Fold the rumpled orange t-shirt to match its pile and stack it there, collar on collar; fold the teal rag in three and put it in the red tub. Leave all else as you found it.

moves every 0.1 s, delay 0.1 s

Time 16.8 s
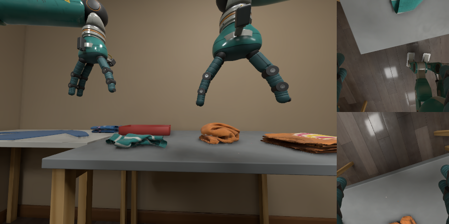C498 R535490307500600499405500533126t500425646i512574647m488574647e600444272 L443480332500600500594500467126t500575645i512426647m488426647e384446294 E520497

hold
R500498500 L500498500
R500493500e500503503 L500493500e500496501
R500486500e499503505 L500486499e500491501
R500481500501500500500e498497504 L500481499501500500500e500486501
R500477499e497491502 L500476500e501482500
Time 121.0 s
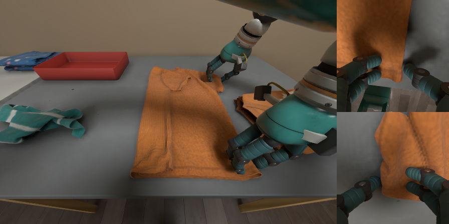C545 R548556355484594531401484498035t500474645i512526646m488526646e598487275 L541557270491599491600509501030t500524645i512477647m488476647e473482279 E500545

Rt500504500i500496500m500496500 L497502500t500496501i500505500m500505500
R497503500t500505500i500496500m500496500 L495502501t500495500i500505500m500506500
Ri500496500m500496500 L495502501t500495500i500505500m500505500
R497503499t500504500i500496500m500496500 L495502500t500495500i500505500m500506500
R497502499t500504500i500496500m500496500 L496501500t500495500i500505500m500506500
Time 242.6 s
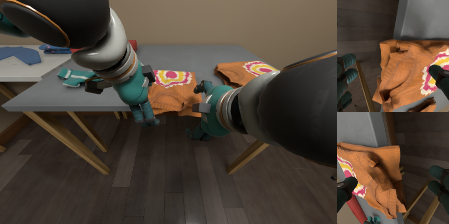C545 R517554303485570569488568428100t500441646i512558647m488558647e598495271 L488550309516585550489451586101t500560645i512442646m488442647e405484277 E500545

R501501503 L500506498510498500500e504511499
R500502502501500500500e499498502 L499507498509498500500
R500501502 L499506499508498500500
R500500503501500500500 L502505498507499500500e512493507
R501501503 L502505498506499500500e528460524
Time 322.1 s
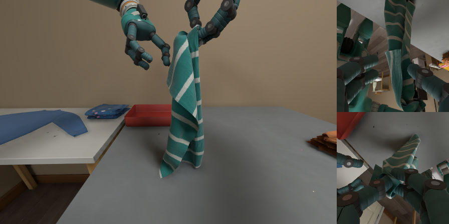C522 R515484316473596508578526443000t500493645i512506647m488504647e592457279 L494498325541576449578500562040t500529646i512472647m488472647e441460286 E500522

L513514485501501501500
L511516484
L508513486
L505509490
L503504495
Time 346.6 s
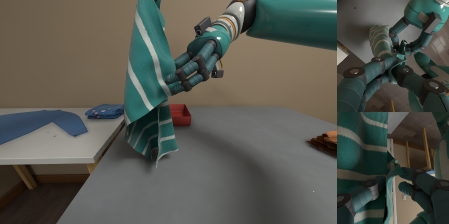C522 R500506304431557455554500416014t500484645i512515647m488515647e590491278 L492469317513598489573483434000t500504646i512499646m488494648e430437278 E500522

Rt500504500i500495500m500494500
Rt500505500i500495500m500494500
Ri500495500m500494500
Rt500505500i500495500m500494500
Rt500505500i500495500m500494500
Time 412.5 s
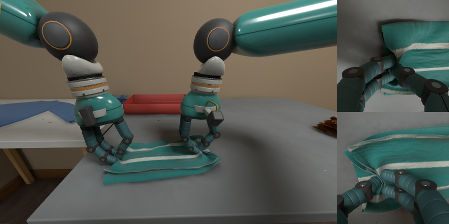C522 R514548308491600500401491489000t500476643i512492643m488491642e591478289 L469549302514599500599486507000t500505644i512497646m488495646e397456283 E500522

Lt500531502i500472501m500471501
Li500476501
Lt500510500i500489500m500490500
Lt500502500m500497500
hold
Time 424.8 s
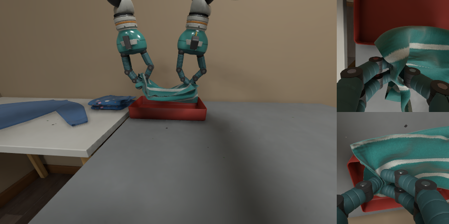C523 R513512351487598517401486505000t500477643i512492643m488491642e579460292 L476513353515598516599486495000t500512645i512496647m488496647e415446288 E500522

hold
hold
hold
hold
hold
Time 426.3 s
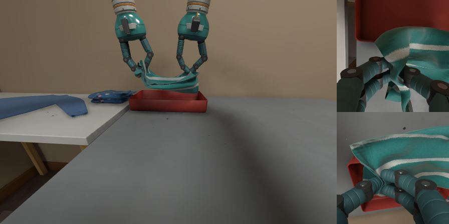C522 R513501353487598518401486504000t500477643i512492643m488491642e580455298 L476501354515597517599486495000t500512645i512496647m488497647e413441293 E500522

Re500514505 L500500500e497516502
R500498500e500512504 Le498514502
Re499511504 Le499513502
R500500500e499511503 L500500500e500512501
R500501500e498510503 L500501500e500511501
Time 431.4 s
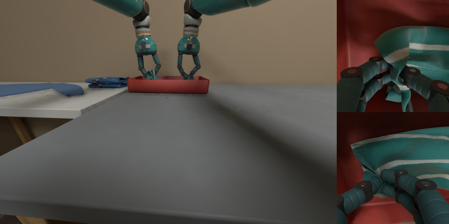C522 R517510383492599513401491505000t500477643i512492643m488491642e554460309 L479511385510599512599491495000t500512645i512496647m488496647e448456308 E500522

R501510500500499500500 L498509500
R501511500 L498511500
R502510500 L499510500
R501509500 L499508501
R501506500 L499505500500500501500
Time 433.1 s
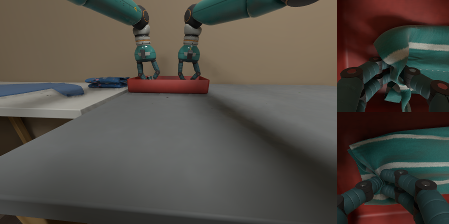C522 R517516383492599513400491504000t500477643i512492643m488491642e556464309 L478517385509599512600492495000t500512645i512496647m488496647e446459308 E500522

Rt500521493i500492494m500494495 Lt500474485i500519489m500519488
Rt500510498i500511501m500513502 Lt500492495i500501497m500501496
Rt500501502i500523503m500527504 Lt500508500i500485500m500485500
Rt500497502i500525503m500526504 Lt500512501i500482500m500482500
Rt500493503i500525502m500524503 Lt500514502i500482501m500481501
Rt500496501i500514501m500513501 Lt500507501i500491500m500490500
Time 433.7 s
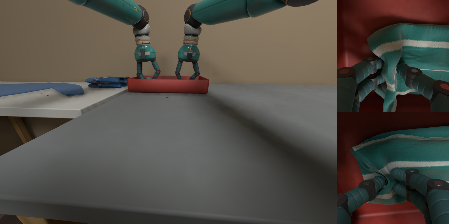C522 R517516383492599513400491504014t500479644i512510645m488511645e556464309 L478517385509599512600492495014t500517645i512486646m488486646e446459308 E500522

Ri500506501m500506501 Lt500502500i500498500m500497500
hold
Lt500499500
Ri500499500
hold
R501500500
L500500501500500499500
hold
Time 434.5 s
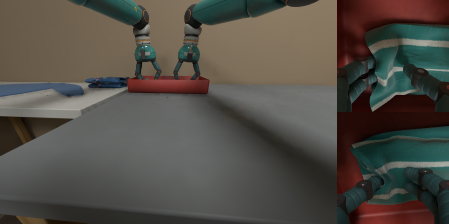C522 R517516383492599513400491504031t500475645i512523647m488524647e556464309 L478517385509599512600492495028t500523646i512478646m488478646e446458308 E500522

R500499500 L500500500
hold
R501497501 L499497500
R502495500 L498495500
R503492500 L497492500
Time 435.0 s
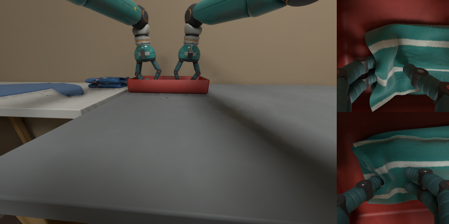C522 R518516383492599513400491504031t500475645i512523647m488524647e556463309 L478516385509599512599491495028t500523646i512478646m488478646e445458308 E500522

R504490500 L496490500
R505488499 L495488500
R506486499e508490499 L495486500
R506483498501501500500 L495483498501499500500
R506480497 L495480497
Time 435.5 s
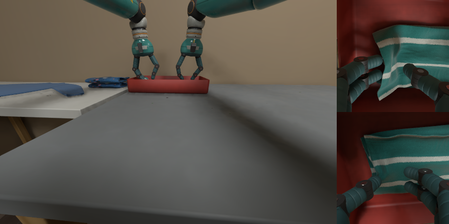C522 R520510383492599513400491504031t500475645i512523647m488524647e559460309 L475510385510599512599491495028t500523646i512478646m488478646e444455308 E500522

R504476495502500500500 L496476496502500500500
R503475494502500500500 L499476494503500500500
R502477495502500500500 L499477495
R500482496502500500500 L500481496502500500500
R500490497 L500490497
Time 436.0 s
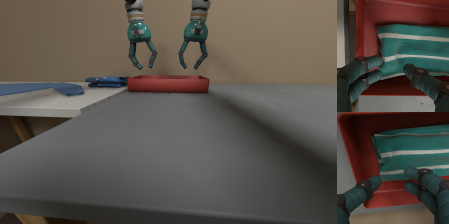C522 R522497380492598516401491505031t500475645i512523647m488524647e565454308 L474498383509598516600491496028t500523646i512478646m488478646e436447307 E500522

R500496499
L499500500
hold
Rt500497500i500503500m500502500 Lt500503500i500497500m500498500
R500499499t500489500i500511500m500511500 L501501500499497499500t500504500i500496500m500496500
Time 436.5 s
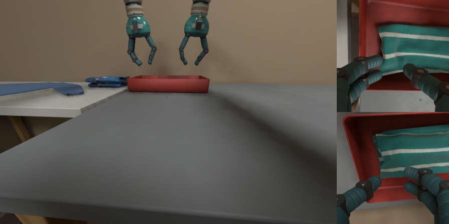C522 R522494380492598517400491505031t500475645i512523647m488524647e566453308 L474495382509598517600491495028t500523646i512478646m488478646e434446306 E500522

R500498497501500500500t500481500i500519500m500519500 L502502500499493499500
R501497495501499500500i500517500 L502503500499488500500m500498500
R502496493501499500500 L503504500498484500500
R501496492501499500500 L503504500498482499500
R501496492 L503505500498481498500
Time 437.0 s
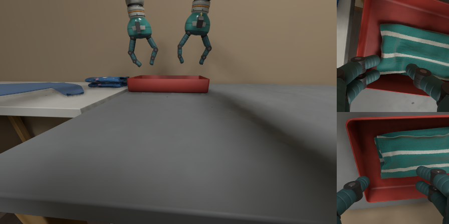C522 R523493378492598518400491504067t500457645i512541647m488541647e570452307 L475496382507598516599490512036t500527646i512474646m488474646e436446306 E500522

R501496492501499500500 L503505500498481499500
R502495492501499499500 L503505500498481499500
R502495492501498499500 L504504500498482499500
R501495492e509494497 L503504501498482499500
R501495492500499500500 L503504501498482499500
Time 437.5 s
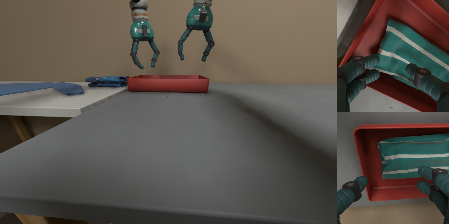C522 R523490373493598521400492501069t500456645i512543647m488542647e575452306 L476499382504599515588489546036t500527646i512474646m488474646e440447307 E500522

R501495492501499500500 L504504500497482499500
R501495492501499500500 L503504500497481499500
R501495492501499500500 L503505500498481499500
R501495492501499500500 L503505500498482499500
R501495492 L503504500498482499500
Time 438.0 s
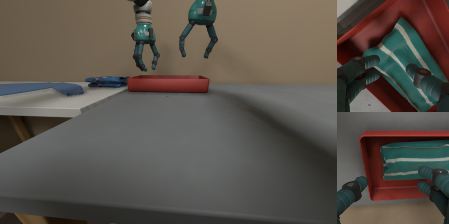C522 R524488369492597522400492499069t500456645i512543647m488542647e580450305 L478501382502599512566490575036t500527646i512474646m488474646e447449307 E500522

R502496492500499499500 L503504500498482499500
R502495492501498499500 L503505501498482499500
R501495492 L503505500498481499500
R501495492501499500500 L503504498498482499500
R501495493501499500500 L501503498499488499500e514505498
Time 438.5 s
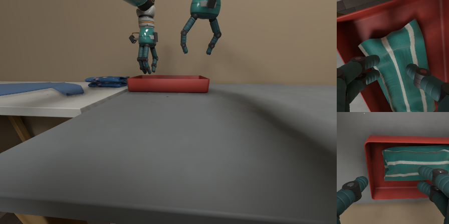C522 R525485364493597524400493497069t500456645i512543647m488542647e584448303 L480504382501600508533492594036t500527646i512474646m488474646e457453306 E500522

R501495493501499500500
R501497495 L501500500e504501499
hold
hold
hold
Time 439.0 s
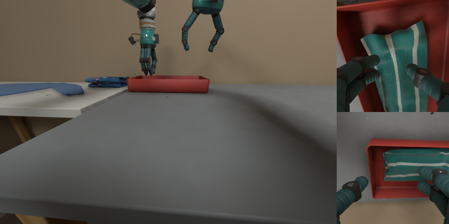C522 R525483362493597525400493496069t500456645i512543647m488542647e586448302 L480505382501600507526493596036t500527646i512474646m488474646e460454306 E500522

L500504503502499500500t500497500i500502500m500502500e491500503
L501508506503497500500t500495500i500505500m500505500e483499503
L502513507505495499500e477499505
L502516508507494499500t500496499i500503500m500503500
L503513507508494499500t500489496i500508498m500508498
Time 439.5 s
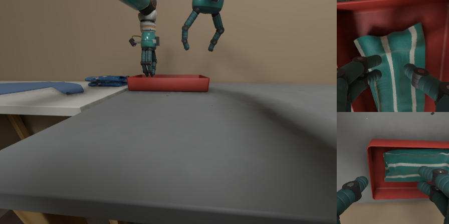C522 R525483362493597524400494496069t500456645i512543647m488542647e586448303 L481508384500599511522489597028t500523646i512478646m488478646e454453307 E500522

L501517503506495500500t500501500i500501500m500501500
L499514502t500503501
L497513501t500505502i500497501m500497501
L496511500500500499500
L494507500
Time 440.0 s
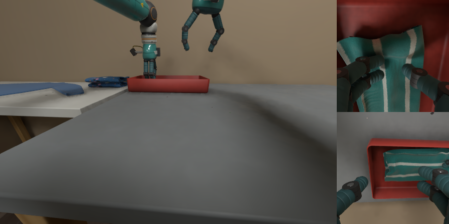C522 R525483362493597525400493496069t500456645i512543647m488542647e586448302 L481516386500598521515480597024t500522645i512480646m488480646e446455308 E500522

L491503501
L489501501
L486501501
L485500501
L485500500
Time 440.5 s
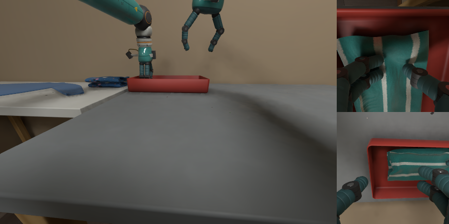C522 R525483362493597525400493496069t500456645i512543647m488542647e586448302 L475518386501598521515480597025t500522645i512479646m488479646e439455308 E500522

L486500500
L490499500
L494496500
L497489500
L498482499
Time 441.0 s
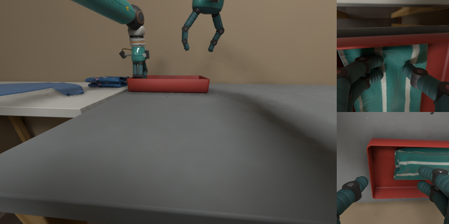C522 R525483362493597525400493496069t500456645i512543647m488542647e586448302 L469517386501598520515480597025t500522645i512479646m488479646e435453307 E500522

R500500499 L499478497
L500477496501500500500
R500500500 L502475494
L502473492501500500500
L502476492
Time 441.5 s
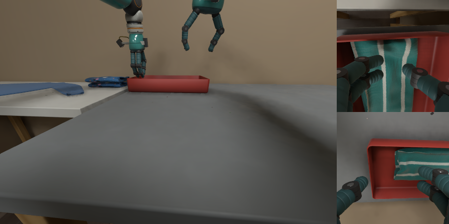C522 R525483362493597525400493496069t500456645i512543647m488542647e586448302 L469506385501598522515478596026t500522645i512479646m488479646e432447306 E500522

L502482494
L502491497
L501498499
L500500500
hold
R500500500500499500500t500496500i500504500m500504500 Lt500504500i500496500m500495500
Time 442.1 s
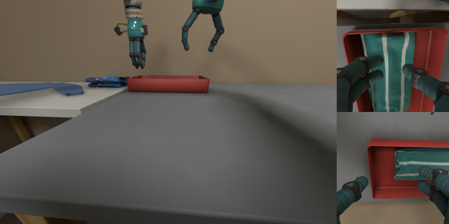C522 R525483362493597525400493496069t500456645i512543647m488542647e586448302 L470498382501598522515478596026t500522645i512479646m488479646e431443305 E500522

R499498499500497500500t500488500i500512500m500513500 L503496498500502502500t500513500i500487500m500487500
R498496498501495501500t500480501i500520500m500520500 L507492497500505505500t500521500i500479500m500479500
R497494496502491502500t500483500 L511486495500508507500t500526500i500474500m500475500
R496493495502489502500 L513483493499509509500t500521500i500478500m500478500
R495492495502488502500 L513482492499510510500
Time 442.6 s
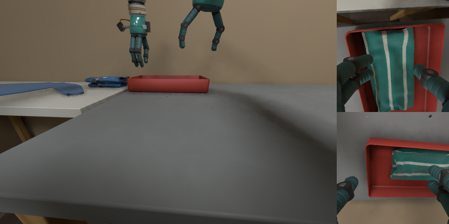C522 R524482361489596525401492487104t500439646i512560647m488559647e587448302 L473494381497597522523479595063t500541646i512461647m488461647e434441305 E500522

R495492496501488502500t500499500 L513482493499510510500
R496494496501490501500 L511485494499508508500
R497495497501493501500 L509490495499506506500
L504494498
L501498500500501501500
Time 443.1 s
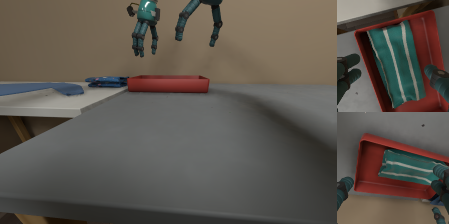C522 R522478358481595525406490468110t500436646i512563647m488563647e589448301 L479486377485596522541486590089t500553646i512447647m488447647e444436304 E500522

hold
hold
hold
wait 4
R502499494500500499500 L497498491500500499500t500508500i500492500m500492500
R505498487499500497500 L493495480499500497500t500511500i500490500m500490500
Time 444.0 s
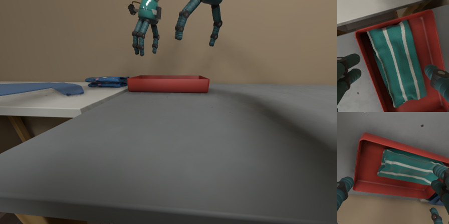C522 R522478357482595525406490468110t500435646i512563647m488563647e590448301 L479485376484596522542486590092t500555646i512446647m488446647e443435303 E500522

R507496480498500495500 L488491469499500496500t500509500
R509495475497500494500 L487490461498500495500
R511496473497500493500e509490493 L486490457498500494500e453484484
R511496473497500493500 L485490457498500494500e455486481
R510495472497500493500 L485490457498500494500e458490480
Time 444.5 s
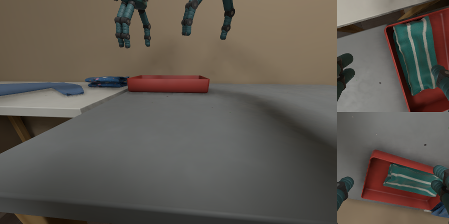C522 R528475344493597521405500468110t500435646i512563647m488563647e594444298 L472480356494598520540484590109t500564646i512438647m488437647e418427296 E500522

R510496474497499494500 L486491459498500494500e463492480
R508496479498499495500e506490493 L489492466498500496500e471495483
R506497485498500496500e504486493 L493494476498500497500
R503499492 L496497487
hold
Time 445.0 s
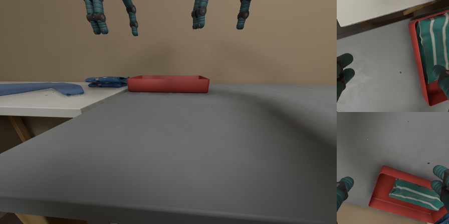C522 R532474334501598518406507467110t500435646i512563647m488563647e597439295 L467476340501598518539483591110t500564646i512438647m488437647e404425288 E500522

hold
hold
R500500500 E498500
E482496
E452490
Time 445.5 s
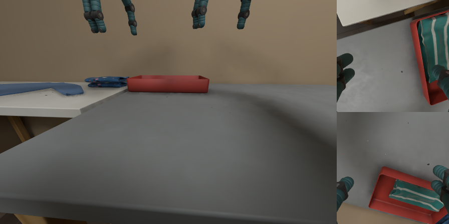C522 R531474334501598517406506467110t500435646i512563647m488563647e596439295 L466476339501598518538484591110t500564646i512438647m488437647e403425287 E500522

E419483
E397479
E394479
E411482
E443488
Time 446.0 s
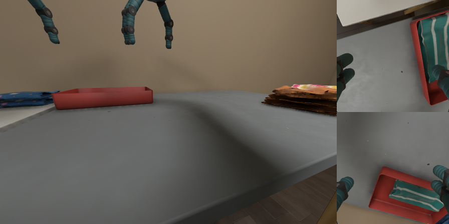C517 R481476337493598516430506429110t500435646i512563647m488563647e557441330 L420479314493598516495484599110t500564646i512438647m488437647e386427240 E474517

hold
hold
hold
hold
hold
